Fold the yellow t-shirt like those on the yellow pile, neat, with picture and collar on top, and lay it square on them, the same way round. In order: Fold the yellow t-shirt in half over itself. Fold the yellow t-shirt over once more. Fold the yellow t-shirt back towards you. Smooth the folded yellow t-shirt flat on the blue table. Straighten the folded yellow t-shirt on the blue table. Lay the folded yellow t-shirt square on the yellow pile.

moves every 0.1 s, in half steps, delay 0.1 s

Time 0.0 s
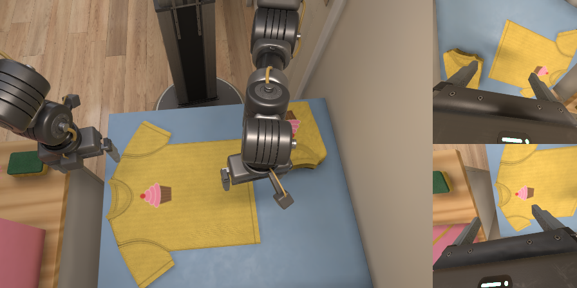C567 R424670308500600500598500522110e374577332 L517669297500600500402500478110e529634371

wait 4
R500500497500496500500 L500500500500504500500
R500500494500492500495 L501500499500510500495
R500500500500500500500 L500500500500500500500
hold
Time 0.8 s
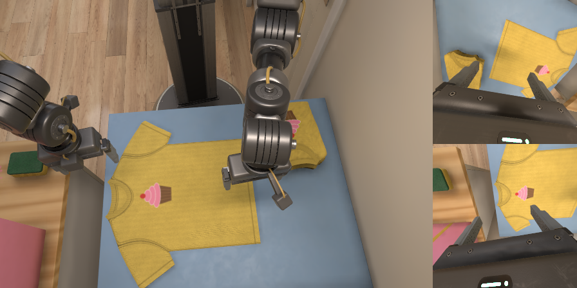C567 R424670308500600500597500524105e374577331 L517669297500600500402500481105e529634371

hold
hold
hold
R500500500500500500497 L501500501500500500497
R500500497500496500497 L501500499500496500497
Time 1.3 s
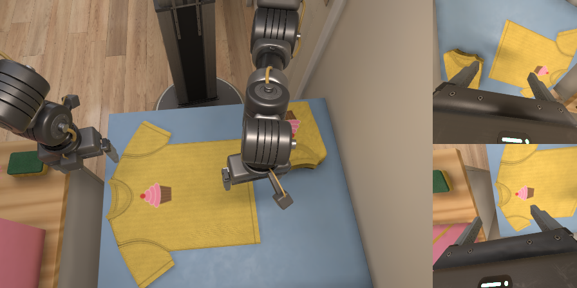C567 R424670308500600500597500522105e374577332 L517669297500600500402500479105e529634371

R500500494500490500497 L501500499500490500497
R502500490500482500500 L503500497500482500500
R500500486500478500495 L503502497500478500495
R500500483500474500500 L503502494500474500500
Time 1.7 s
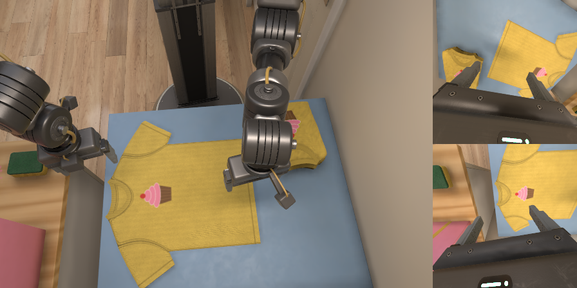C567 R424670307500600500595500530095e375577331 L517669297500600500404500471095e529634371

R500500480500470500494 L504502493500470500494
R499500476500466500500 L504502493500464500500
R498502474500462500494 L506504494500462500494
R498502474500460500500 L504502493500460500500
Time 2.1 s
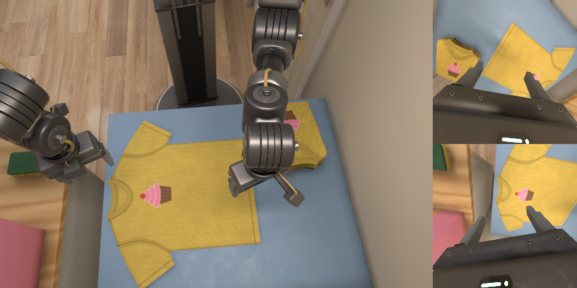C567 R424670303500600500588500547089e376576331 L518669296500600500411500454089e529633370

R501502475500460500495 L506502492500460500495
R501500475500462500500 L506502492500460500500
R499500473499462501494e519490493 L506504492500460500494
R499502473497460500500e517488495 L504504493500460500500
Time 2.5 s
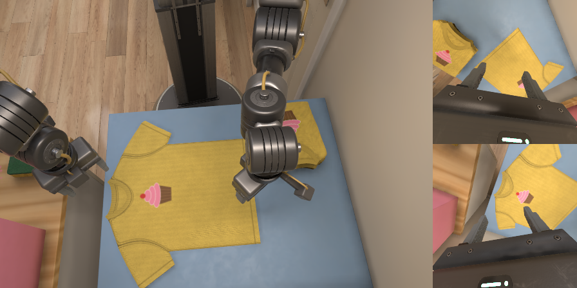C567 R423671298500600501572499569078e379576329 L519670294500600500427500432078e529631369

R501502475500460500494 L504502493499460499494
R498502474500460500500 L504502493499460499500
R501500475500460500494 L506502492500460500494
R498502474500460500500 L506504492500460500500
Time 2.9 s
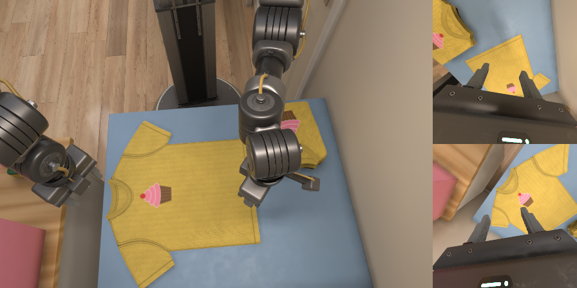C567 R423671293500600500551500586066e382574328 L520670293500600500449500414066e529629367

R499502473500460500495 L506502492500460500495
R499502473500460500500 L504502493500460500500
R501500475500460500495 L504502493500460500495
R499500476500464500500 L504504493500464500500
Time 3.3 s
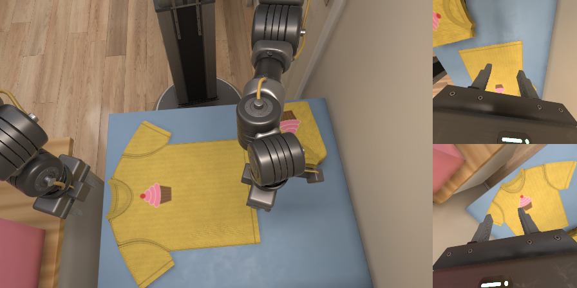C567 R423672287500600501526499597055e386574327 L521671291500600500474500403055e528626366

R499502479500468500497 L504502493500468500497
R499502482499472499500 L503502494500472500500
R500502486497476500500 L504502496500474500500
R500500489499480501500 L503500497500480500500
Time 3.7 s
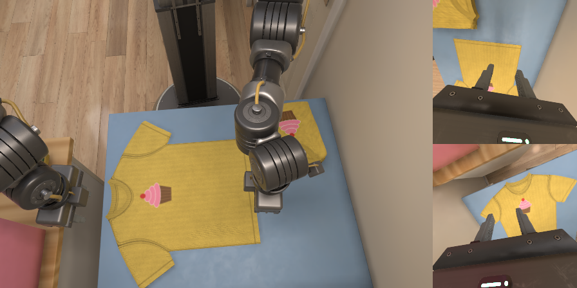C567 R423672283500600501503499600047e390573326 L521672290500600500497500400047e527623364

R500500492500484500500 L501500499499486499500
L501500499499492499500
R499500499500498500497 L500500500500496500497
hold
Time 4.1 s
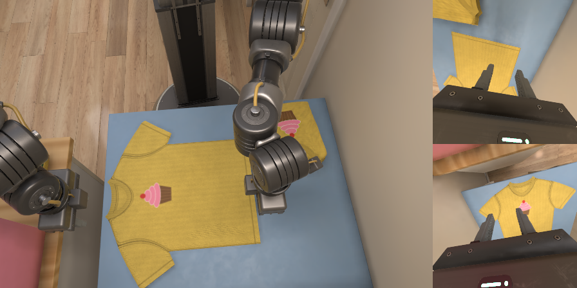C567 R423672281500600500492500600047e391573326 L522672289500600500508500400047e527621364

hold
hold
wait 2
R500502500 L500504500
R500510500e503504500 L500512500e501512501
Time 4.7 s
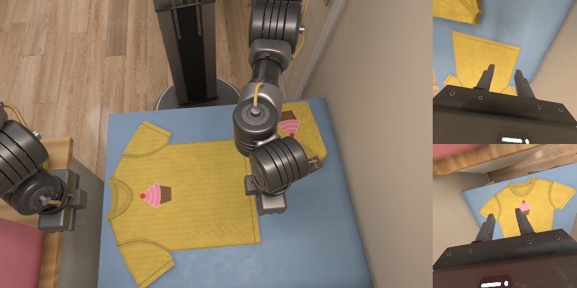C567 R423672281500600500492500600044e392573326 L522672289500600500509500400044e526621363

R500524500e503518500 L500524500e501526501
R501536501e500534500 L501536501e501540501
R501548501e500546500 L501548499e499544501
R500554500e501550499 L500554500e497546500
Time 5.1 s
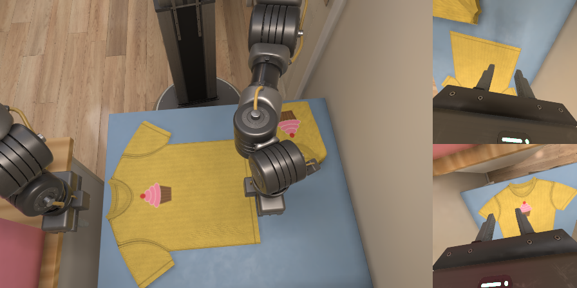C567 R423676281500600500492500600044e392577326 L522676289500600500509500400044e527625364

R500556500e501552499 L500554500e497548500
R500550500e500552500 L500550500e499550501
R500548500e500548500 L500548500e500548500
R500546500e500548500 L501548501e500548500
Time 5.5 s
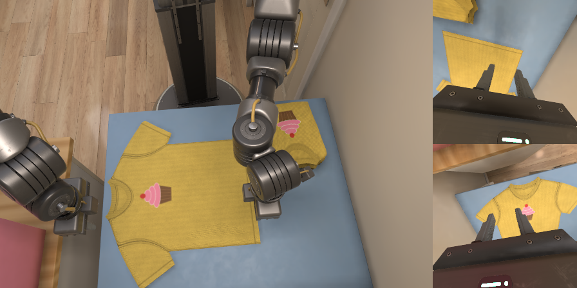C567 R423687281500600500492500600044e392587325 L522687289500600500509500400044e526635364

R500544500e500546500 L500544500e500546500
R500544500e500546500 L500544500e500546500
R500546500e500546500 L500546500e500548500
R501548501e500548500 L500548500e500550500
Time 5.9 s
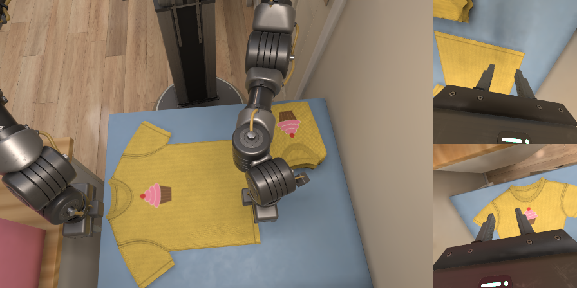C567 R423696281500600500492500600044e392596325 L522696289500600500509500400044e526644364

R501548501e500548500 L500546500e500548500
R500546500e500548500 L500546500e500548500
R500546500e500548500 L500546500e500548500
R500546500e500548500 L500548500e500548500
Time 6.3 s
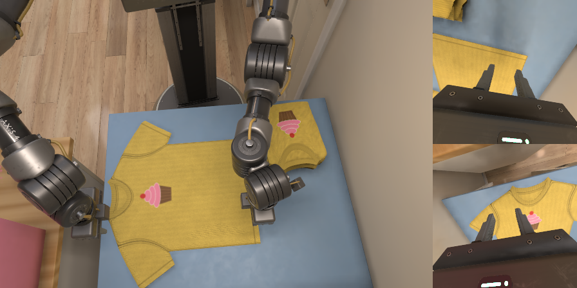C567 R423706281500600500492500600044e392606325 L522706289500600500509500400044e526653364

R500542500e499544501 L501542501e500546500
R500530500e497534500 L501530501e501542499
R500514500 L500514500
R500504503
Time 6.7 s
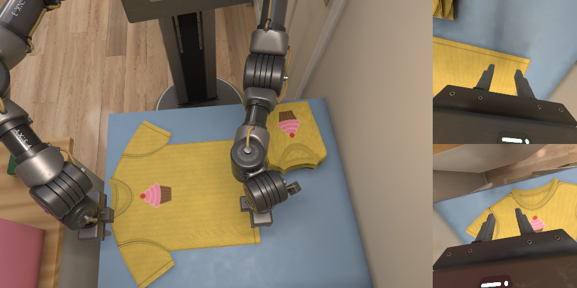C567 R423714281500600500492500600044e392614326 L522714289500600500509500400044e526663364

hold
hold
hold
L500504500
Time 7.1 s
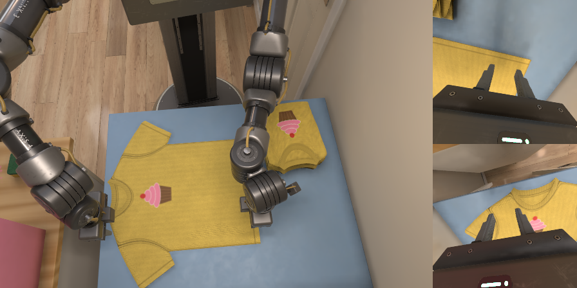C567 R423714281500600500492500600044e392615326 L522714289500600500509500400044e526663363

R500510500 L500510500
R500518500 L500518500
R501532499 L500530500
R503538497 L500538500
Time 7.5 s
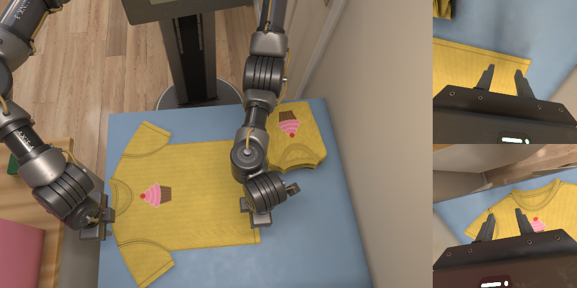C567 R423716281500600500492500600044e392616325 L522716289500600500509500400044e526663363

R503544497 L500544500500502500500
R501544499e507540502 L501544499
R499542499e504542502 L501542499
R500542500 L501540499
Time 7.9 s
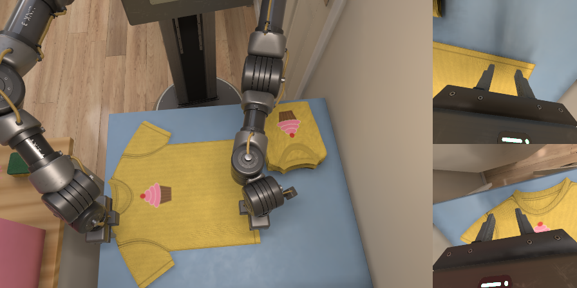C567 R423724280500600500492500600044e394622325 L522724289500600501508501400044e525663364

R500536500 L500536500
R501526499 L500526500
R501514499 L500514500
hold
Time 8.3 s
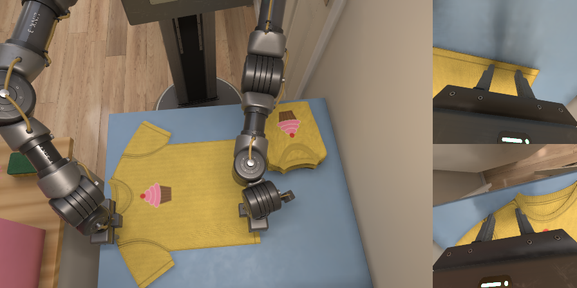C567 R423731280500600500492500600044e396628325 L522731289500600501508501400044e525662363

hold
L500500500
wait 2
L500502500
R500504500 L500504500
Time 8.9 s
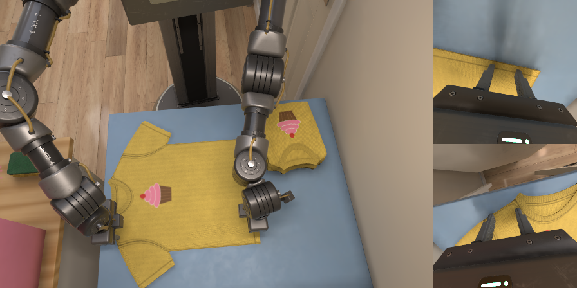C567 R423732280500600500492500600044e396629325 L522732289500600500508500400044e525662363

R500508500 L500508500
R501510501 L500508500
R500508500 L500508500
R500508500 L500510500
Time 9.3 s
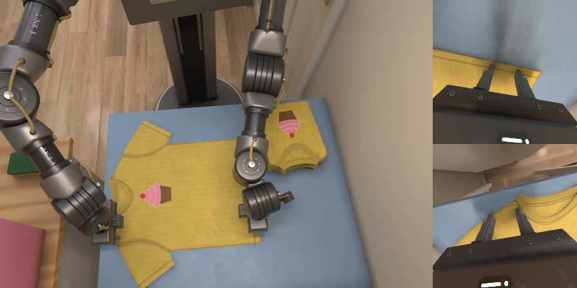C567 R423733280500600500492500600044e397630325 L522733289500600500508500400044e525661363

R500508500
L500508500
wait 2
R500508500500500500496 L500508500500500500496
hold
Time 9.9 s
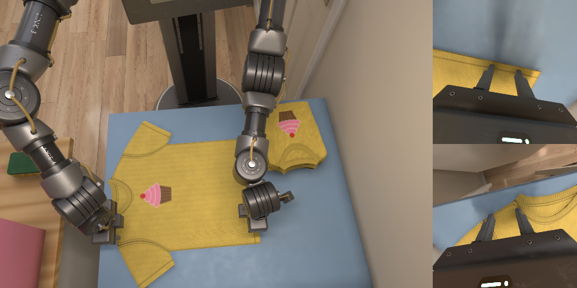C567 R423733280500600500492500600044e397630325 L522733289500600500508500400044e525661362

hold
hold
hold
hold
R499508499500500500495 L500508500500500500495
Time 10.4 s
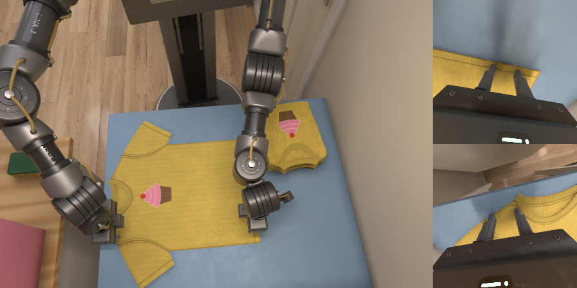C567 R423733280500600500492500600040e397630325 L522733289500600500508500400041e525661362

hold
hold
hold
R499508499500500500495 L501510501501500501495
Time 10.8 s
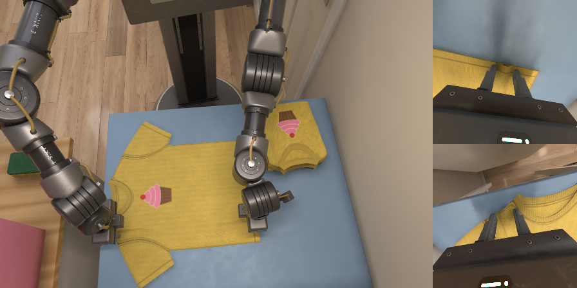C567 R423733280500600500492500600036e397630325 L522733289500600500508500400036e525661363

hold
hold
L500508500
R499508499500500500495 L500508500500500500495
L500510500
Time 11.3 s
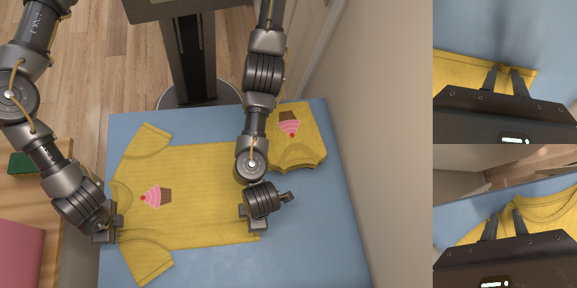C567 R423733280500600500492500600031e397630325 L522733289500600500508500400031e525661363

hold
hold
R499508499500500503496 L501508501500500500496
hold
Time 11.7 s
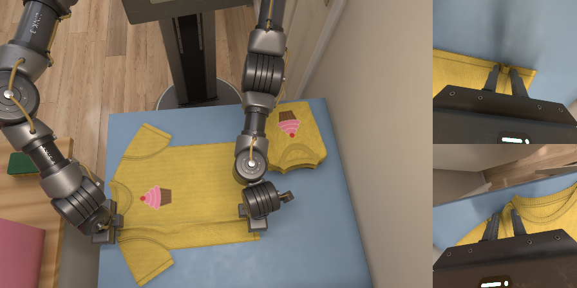C567 R423733280501600500492500600023e397630325 L522733289500600499508499400023e525662363

hold
R499508499500500500500 L500510500
R499508499500500500495 L500510500503500500495
hold
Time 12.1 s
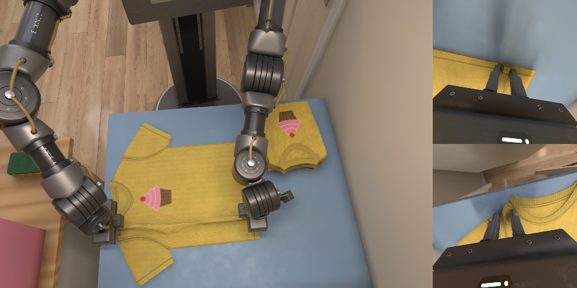C567 R423733280500600500492500600023e397630325 L522733289500600499508499400023e525662363

hold
hold
R500508497500500500495 L501510501500500500495
hold
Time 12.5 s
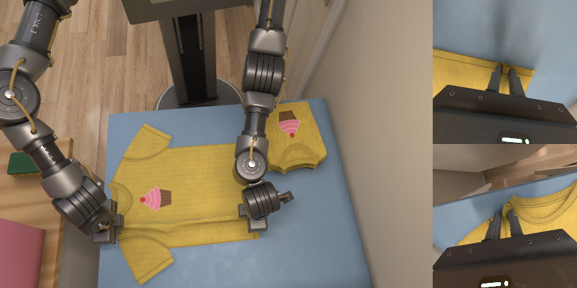C567 R423733281500600500492500600018e397630325 L522733289500600500508500400018e525661362

L501508501
R499508499
R499508499500500500493 L503510500500500500493
R499508499500500500493 L501510501500500500493
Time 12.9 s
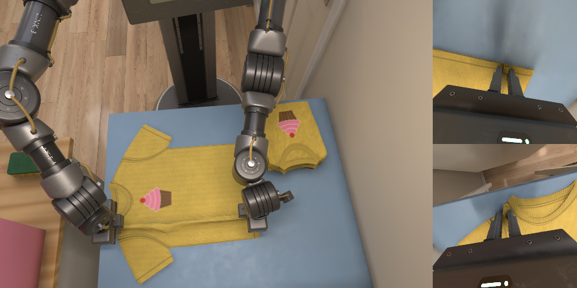C567 R423733280500600500492500600013e397630325 L522733289500600500508500400014e525662363

L501510501
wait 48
R499510499
hold
hold
R499506499 L501506501
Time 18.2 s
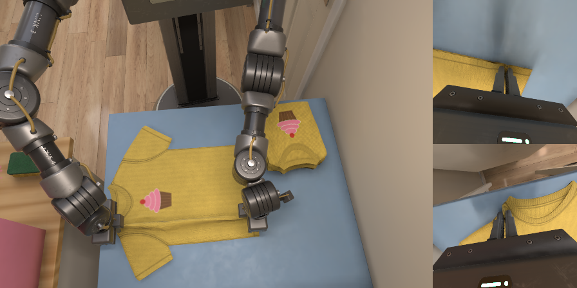C567 R423733280500600500492500600005e397630325 L522733289500600499508499400005e525662363

R499498499e501494501 L501498501e501490499
R499486499e501480501 L501486501e501474499
R499468499e503466500 L501468501e501460499
R499452501e500454500 L501452501e501454499
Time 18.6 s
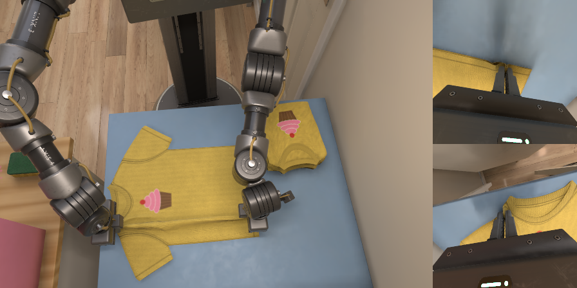C567 R423731280500600500492500600005e397628325 L522731288500600500508500400005e525660363

R500440503e497446500 L501442501e500452500
R500436500e496440498 L500436500e500452500
R500444500e499446499 L500444500e500454500
R500452500e500452500 L500452500e500454500
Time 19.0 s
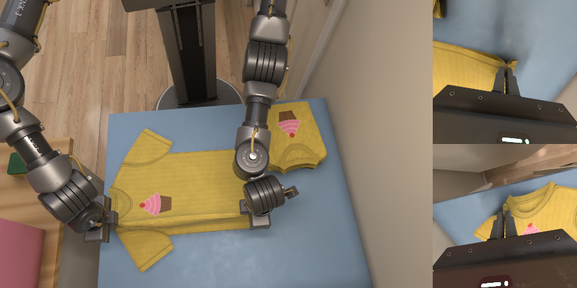C567 R423719280500600500492500600005e396618325 L522719288500600499508499400005e525651363

R501456501e500456500 L501456501e500454500
R500454500e500454500 L501454501e500454500
R500454500e500454500 L500452503e500454500
R500454500e500454500 L499454501e500452500
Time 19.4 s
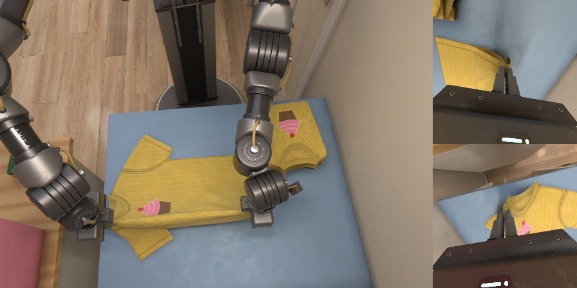C567 R423709280500600500492500600005e396606325 L522709289500600500508500400005e525640363

R501454501e503454500 L500454500e501450499
R500452500e501452499 L500452500e501450499
R500452500e500452500 L501452501e501450499
R500452500e500452500 L501452501e501450499
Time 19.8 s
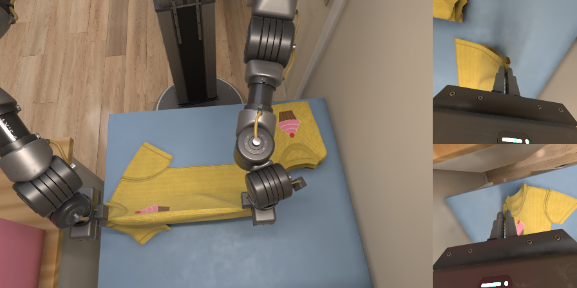C567 R423701280500600500492500600005e396599325 L522701288500600500508500400005e525632363

R499450501e500450500 L500450500e501450499
R499452501e500452500 L500452500e501450499
R500460500e503458500 L500460500e501448499
R500474500e506470500 L501474501e501458499
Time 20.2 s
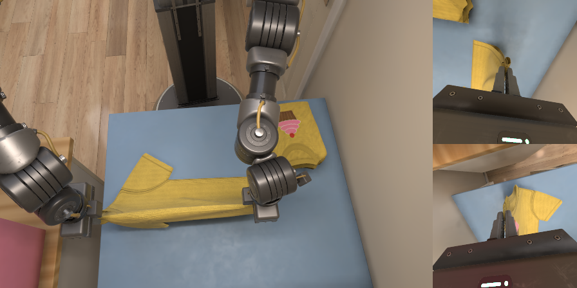C567 R423691280500600500492500600005e396589325 L522691288500600500508500400005e525622363

R500488500 Le500478497
R500496500
hold
L499496499
